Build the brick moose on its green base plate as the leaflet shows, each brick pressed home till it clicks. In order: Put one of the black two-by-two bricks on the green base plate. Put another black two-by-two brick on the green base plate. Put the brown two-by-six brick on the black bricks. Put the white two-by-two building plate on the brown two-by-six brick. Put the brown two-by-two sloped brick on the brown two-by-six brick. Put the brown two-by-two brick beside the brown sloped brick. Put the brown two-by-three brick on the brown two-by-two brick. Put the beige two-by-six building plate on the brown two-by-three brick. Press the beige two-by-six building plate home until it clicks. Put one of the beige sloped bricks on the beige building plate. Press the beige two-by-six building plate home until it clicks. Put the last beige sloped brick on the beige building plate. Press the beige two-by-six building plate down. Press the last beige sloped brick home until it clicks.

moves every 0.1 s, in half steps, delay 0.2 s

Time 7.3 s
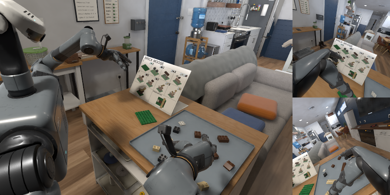C530 R530590348486548587599501515096t517487622i529606624m506607625r482607621e467640279 L472577474574567493495495400096t517513622i529394624m506393625r482393621e359585473

hold
R500496500 L500496500
R500486500e500486500 L500486500e500486500
R500474500e498472500 L500474500e500472500
R500462500e498462500 L500462500e500462500
R498454500e504456500 L498454500e502456502
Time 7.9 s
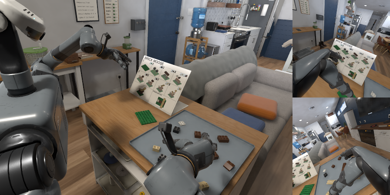C530 R531587348486548587599501515096t517487622i529606624m506607625r482607621e467639279 L472575474574567493495495400096t517513622i529394624m506393625r482393621e359584473

R500446500e510452497 L500446500e504452502
R500452500e506456499 L500452500e502454502
R500458498e500460500 L500458500e500458500
R500460498e498460500 L500462498e500462500
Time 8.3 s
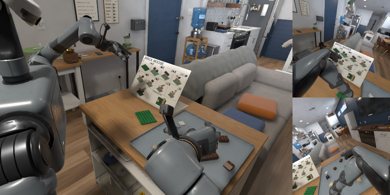C530 R530577348486548587599501515096t517487622i529606624m506607625r482607621e468630278 L472564474574567493495495400096t517513622i529394624m506393625r482393621e359575473

R500460500e498458500 L500460498e500460500
R500460502e498460500 L500460500e500458500
R500458500e500458500 L500456500e500458500
R500458500e500458500 L500458500e500458500
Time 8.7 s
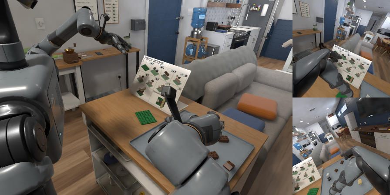C530 R530568348486548587599501515096t517487622i529606624m506607625r482607621e468620278 L472555474574567493495495400096t517513622i529394624m506393625r482393621e360566473

R500460500e498460500 L500460500e498458500
R500460500e498460500 L500460500e500460500
R500458500e500458500 L500458500e500460500
R500462500e496460500 L500462500e498460498
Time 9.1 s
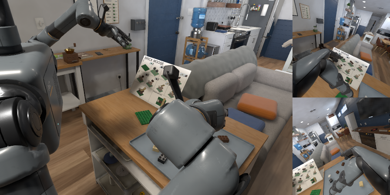C530 R530559348486548587599501515096t517487622i529606624m506607625r482607621e468611278 L472546474574567493495495400096t517513622i529394624m506393625r482393621e359556473

R500472500e488466503 L500472500e494466497
R498486500e490482503 L500486500e496482496
hold
hold
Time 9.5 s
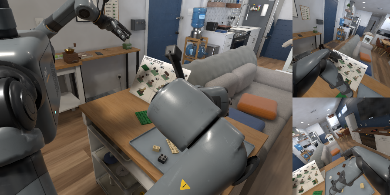C530 R530552348486548587599501515096t517487622i529606623m506607625r482607621e467603279 L472539474574567493495495400096t517513622i529394624m506393625r482393621e359548473

R502498500
L500498500
hold
B500500503
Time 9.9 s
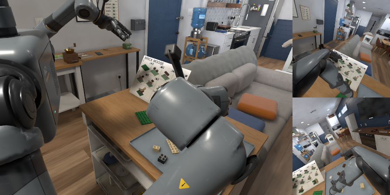C530 R530552348486548587599501515096t517487622i529606624m506607625r482607621e467602279 L472539474574567493495495400096t517513622i529394624m506393625r482393621e359547473

B501500511
B503500524
B504500536
R500500504 L498502504 B505500547
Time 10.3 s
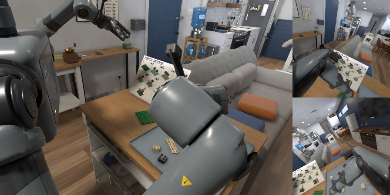C530 R531552352483547586598501518096t517487622i529606624m506607625r482607621e469602281 L468539476574567495498495400096t517513622i529394624m506393625r482393621e356547472

B506500555
R498498502 B507500563
L498498500 B507501568
R500500502 B508501574
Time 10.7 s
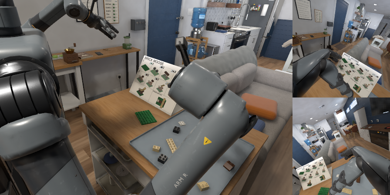C530 R532552374470547583594501534096t517487622i529606623m506607625r482607621e482602294 L450539486574567507514495401096t517513622i529394624m506393625r482393621e339548463

B508501577
B508501578
L498500500 B508501578
B508501577
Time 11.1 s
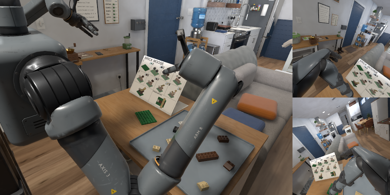C530 R527552405452548574584501554096t517487622i529606623m506607625r482607621e497602315 L422539495571567523536495407096t517513622i529394624m506393625r482393621e319548448

B508501573
B508501566
B507501559
L502500500 B505500550
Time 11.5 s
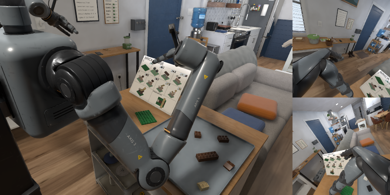C530 R517552430438548563572501570096t517487622i529606624m506607625r482607621e504602334 L395539498565567537554495416096t517513622i529394624m506393625r482393621e306548433

B504500541
R502498496 B503500531
B502500520
R502500498 L504500500 B501500509
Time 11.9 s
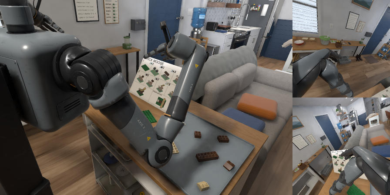C530 R506552446430548553561501579096t517487622i529606624m506607625r482607621e509602351 L377539496559567546565495424096t517513622i529394623m506393625r482393621e297548418

hold
R502500498
R502500498 L500498500
hold
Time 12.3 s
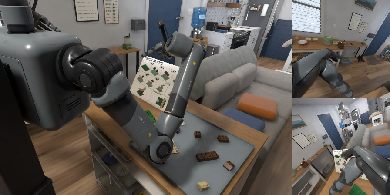C530 R505552449428548551559501581096t517487622i529606624m506607625r482607621e509602355 L374539496557567547567495426096t517513622i529394623m506393625r482393621e295547415

hold
hold
Rm500499500
Rm500488501r501494501
Rm500457489r503467498
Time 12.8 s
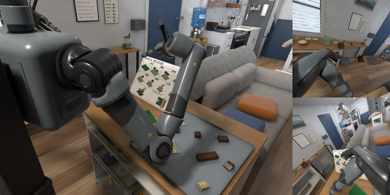C530 R505552449428548551559501581096t517487622i529606623m506607625r482607621e509602355 L374539496557567547567495426096t517513622i529394623m506393625r482393621e295547415

Ri500499500m500441465r505439475
Rm500454455r504443454
Rm500477464r502467450
Rr500491471
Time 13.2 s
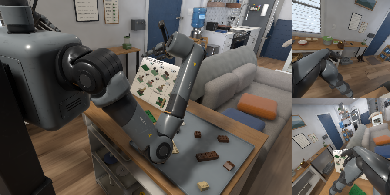C530 R505552449428548551559501581073t517487622i529605624m506549595r487549600e509602355 L374539496557567547567495426096t517513622i529394623m506393625r482393621e295547415

Rm500498493r500498490
Rm500500495r500500495
hold
R496500500498500504500
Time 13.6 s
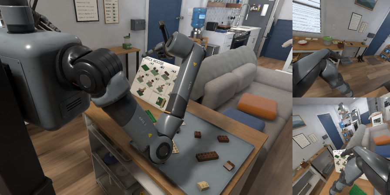C530 R505552449428548551559501581071t517487622i529605624m506544577r487540571e509602355 L374539496557567547567495426096t517513622i529394623m506393625r482393621e295547415

R490500501497498510500e509494491
R484500502494496517500e516488482
R480500502490496523500e520484480
R474502501485496532500e525480473
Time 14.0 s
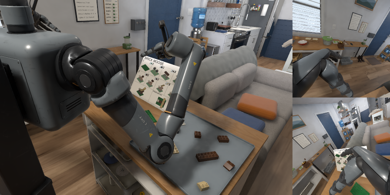C530 R503552449425544549557508582071t517487622i529605624m506544575r487540567e511601353 L374539496557567547567495426096t517513622i529394623m506393625r482393621e295547415

R470506501480496540500e531474467
R468508501475498549500e533466465
R468512501467500556500e536460460
R474518501458504562500e538452460
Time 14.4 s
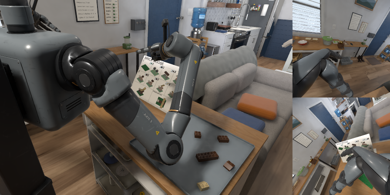C530 R497552449415530543551531580071t517487622i529605624m506544575r487540567e515597349 L374539496557567547567495426096t517513622i529394623m506393625r482393621e295547415

R480526502449508569500e538444458
R486534505439514574500e538436458
R499544506431522575500e536430460
R511554507423530578500e534424462
